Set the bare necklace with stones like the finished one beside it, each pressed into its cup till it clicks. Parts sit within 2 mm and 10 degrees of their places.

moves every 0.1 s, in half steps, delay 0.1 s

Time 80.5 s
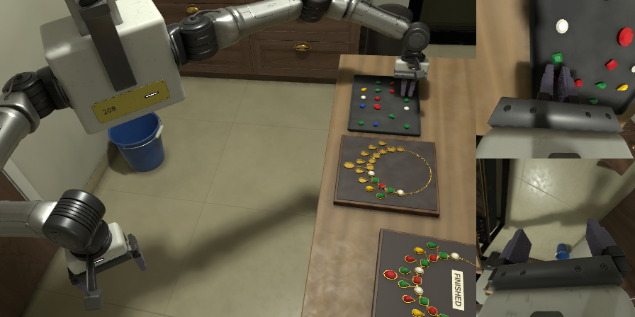C547 R416675344500600500408500460094e342647371 L603732516493597475404500528012e533662552

L499462498500498500500
L491452483500492500500
L481456461500484500500
L465466435500474500500e487508523
L456478418500466500500
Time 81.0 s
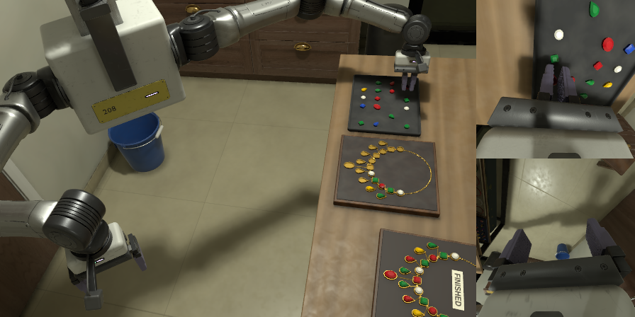C547 R417675344500600500408500460094e342647371 L602723513495597475403501523012e531661556

L453490408499462502500
L453498408499460502500
L453500408499462502500
L452500410500462500500
L452500410500462500500
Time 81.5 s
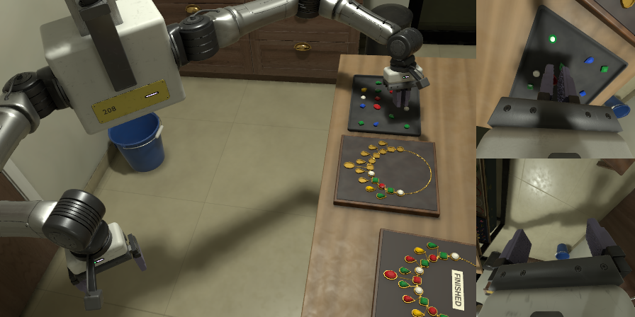C547 R416675344500600500408500460094e342647371 L590721490503597475400500490012e530661557

L452500410498460499500
L452500410498460501500
L451500412499460502500
L451500412500462500500
L451500412500462500500
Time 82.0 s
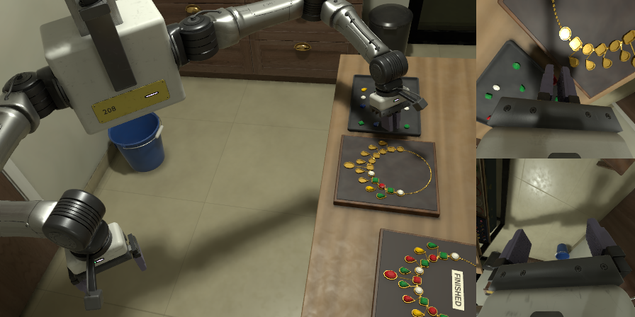C547 R416675344500600500408500460094e342647371 L577721467511597477410500457012e535660549

L451500414499462502500
L453498415499462502500
L451498414500462500500
Re500502500 L453502415500462500500e517488415
L455506421498464499500
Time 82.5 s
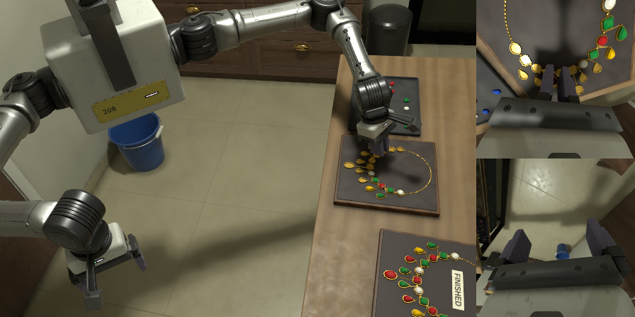C547 R416675344500600500408500460094e342647371 L565720444518597482429500429012e541659531

L462508432498468499500
L469514451500476500500
L481514467500484500500
L490514484
L497516497
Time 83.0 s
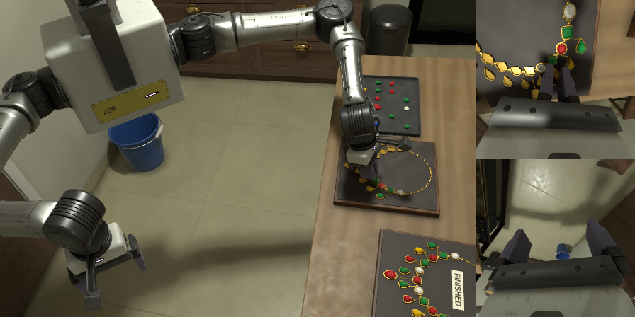C547 R416675344500600500408500460094e342647371 L556723429523596487449500414012e543657514

hold
L500504500500500500500
hold
hold
L502504501500498500500
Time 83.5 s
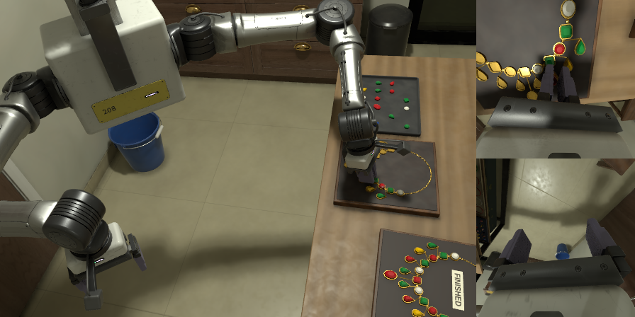C547 R416675344500600500408500460094e342647371 L555725428523597487450500413012e543658513

L502508501
L500512500
L500512500
hold
hold
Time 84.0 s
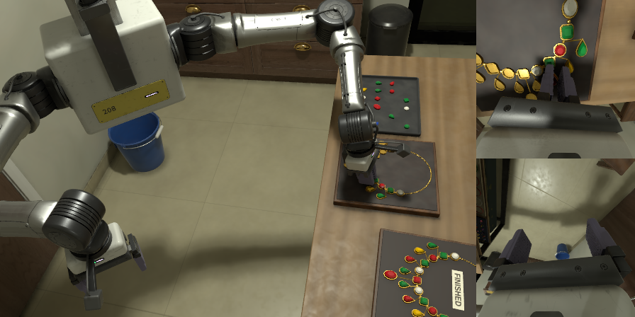C547 R416675344500600500408500460094e342647371 L555727428523597487451500413012e543659512

L502508501
L502514501
L502516499
hold
L502516499
hold
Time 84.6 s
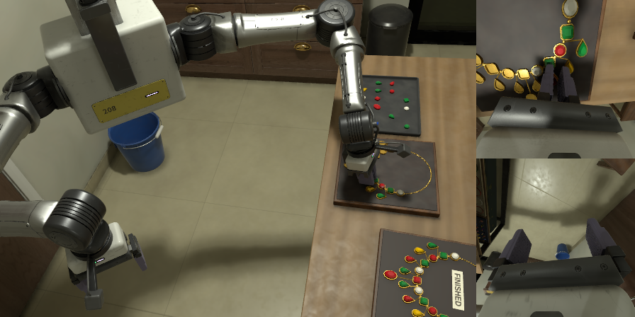C547 R417675344500600500408500460094e342647371 L555727428522597487450500413012e543659512

hold
L502516499
L502516499
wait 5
L502506499
L500498500
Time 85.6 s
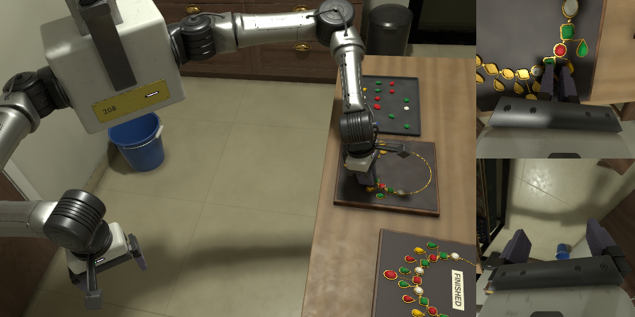C547 R417675344500600500408500460094e342647371 L555727428522597487450500413012e543659512

L500496500
hold
hold
hold
hold
L500498500500500500510
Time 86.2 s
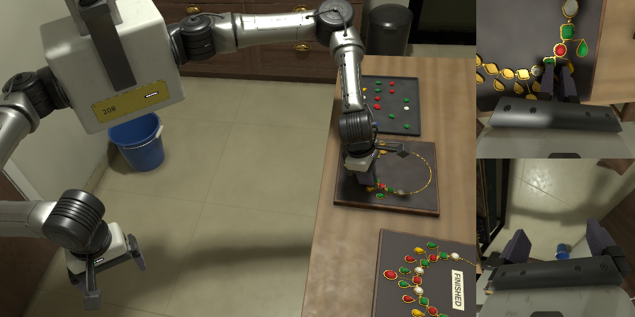C547 R416675344500600500408500460094e342647371 L555727428523597487451500413012e543659512

L500500500500500500509
hold
hold
hold
hold
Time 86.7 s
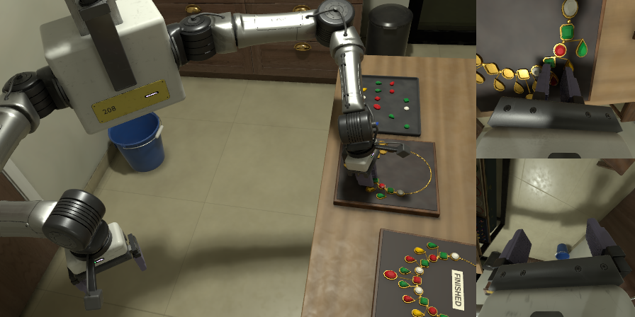C547 R416675344500600500408500460094e342647371 L555727428523596487451500413021e543659512

hold
L500486500
L501472502
L507472519500502500500
L515484540500504500500
L523490568500508500500
L528492586500510500500
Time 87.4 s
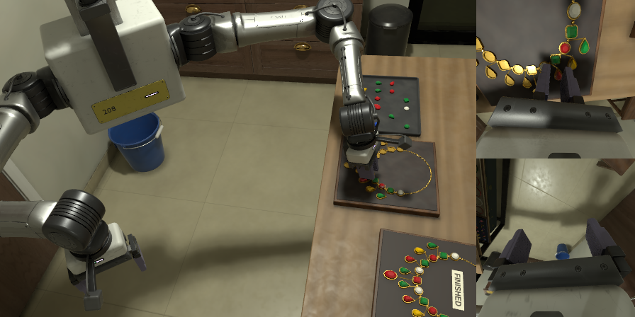C547 R416675343500600500408500460094e342647371 L557723432523596487449500414021e543658517

L532496595500510500500
L532500595500510500500
L532502593500512500500
L532500593502512501500
L530500595502510501500e465508579
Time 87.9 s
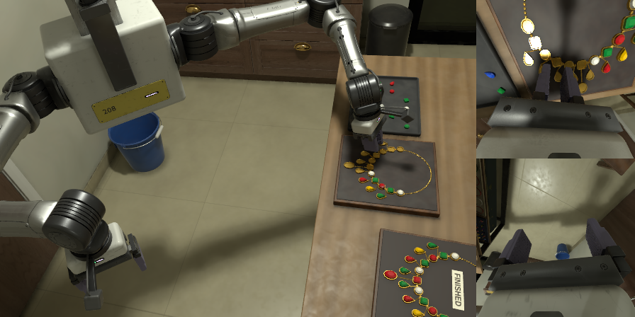C547 R416675344500600500408500460094e342647371 L564722455521596484441500419021e538659541

L530500595500510500500e464514577
L530502593500510500500
L532502593500510500500
L532500593500510500500
L532500595500512500500
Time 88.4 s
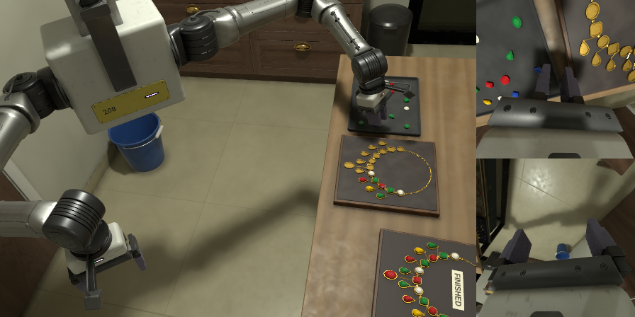C547 R416675344500600500408500460094e342648371 L572722480520597483434500425021e529661560

L532500595500512500500e461510551
L532502593500510500500e463512545
L527512583500508500500e468510536
L523524574502508501500e475506528
L519528556500506500500
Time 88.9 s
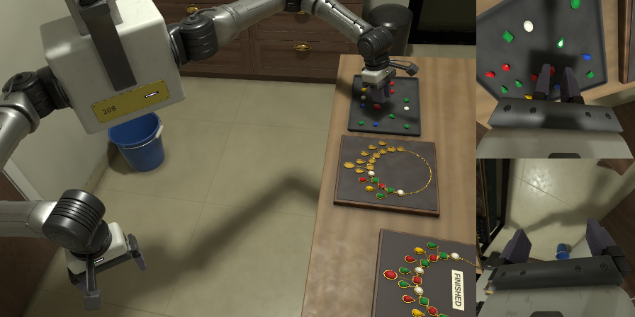C547 R416675344500600500408500460094e342647371 L580723504518597481427500432021e519663573

L514526538501504498500
L507522517
L503518505
L500512500
hold
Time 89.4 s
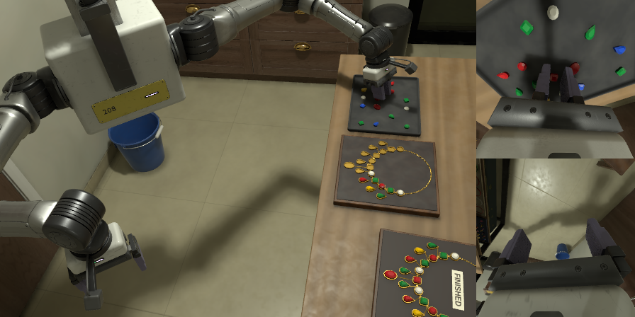C547 R416675344500600500408500460094e342647371 L583729512518596480425500434021e517664575

hold
hold
L499506498
L499514498
L500514500
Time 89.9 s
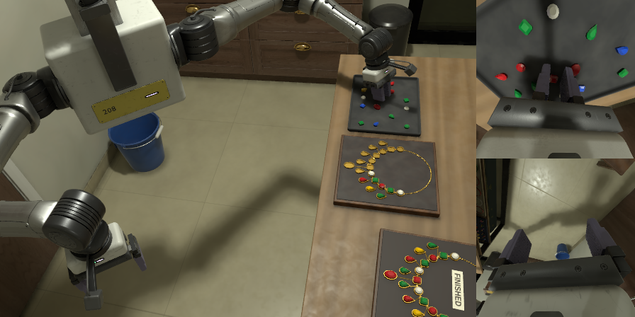C547 R416675344500600500408500460094e342647371 L583730512518596480425500434021e517664575

L500510500
hold
hold
hold
L500500500499500502480
hold
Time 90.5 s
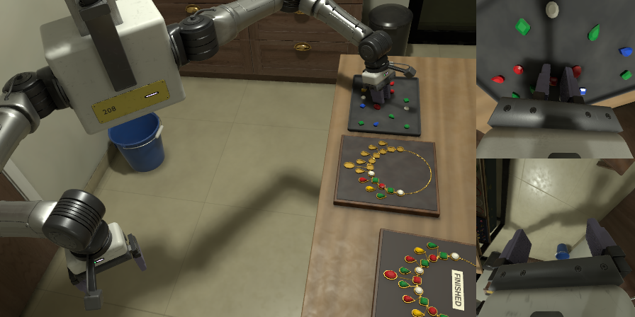C547 R416675344500600500408500460094e342647371 L583732512518596480425500434021e518664575

L500500500500500500500
hold
L500500500
hold
hold
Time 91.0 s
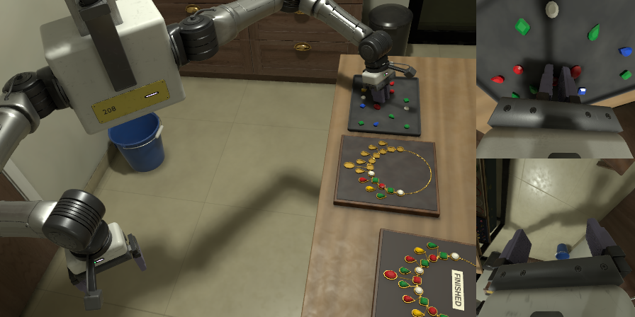C547 R416675344500600500408500460094e342647371 L583732512517597480425500434013e518664575

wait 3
L500480500
L499462496500502500500
L492452477500508500500e500500500
L485456454500518500500e509500490
L476466422500528500500e525496472
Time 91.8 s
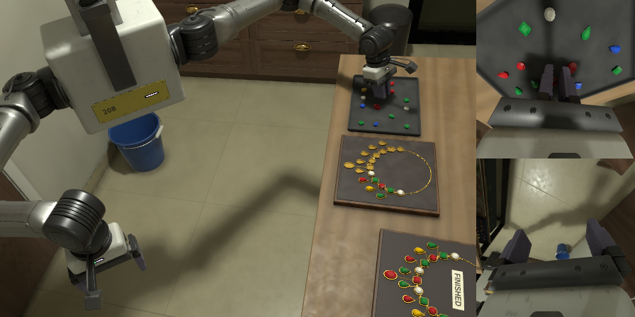C547 R416675344500600500408500460094e342647371 L583726511517597480423500436013e517664575

L468480398500536500500e536496459
L465490387500540500500
L463498386500542500500
L463500388500540500500
L462500390500540500500
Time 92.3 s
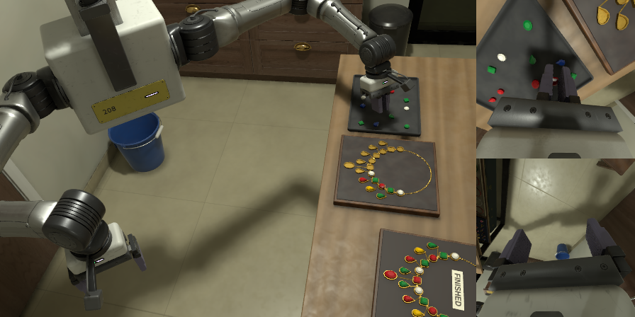C547 R416675344500600500408500460094e342647371 L575721486510597476407500462013e526662564

L464500391500540500500
L465498389499540502500
L464498391500540500500
L464500393500540500500
L466506404500536500500
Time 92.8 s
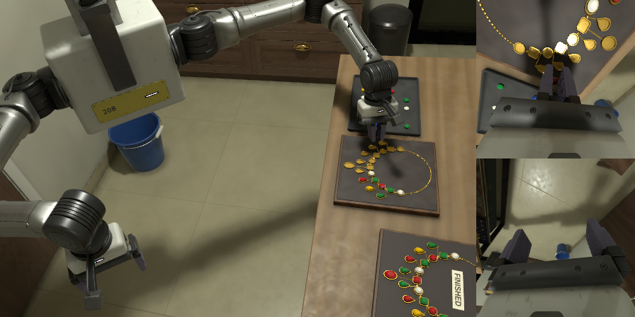C547 R416675344500600500408500460094e342647371 L565721457501597474400500498013e537659544

L471510416500532500500
L479512437498524499500
L486512458498516499500
L493514481500508500500
L497516495
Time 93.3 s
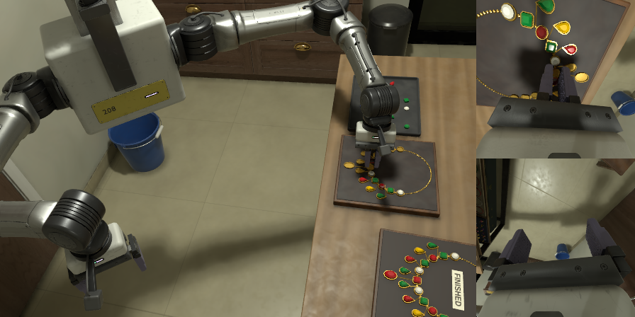C547 R416675344500600500408500460094e342647371 L559723438494597475403500523013e542659526

L500512500
Le501494498
hold
hold
L500506500
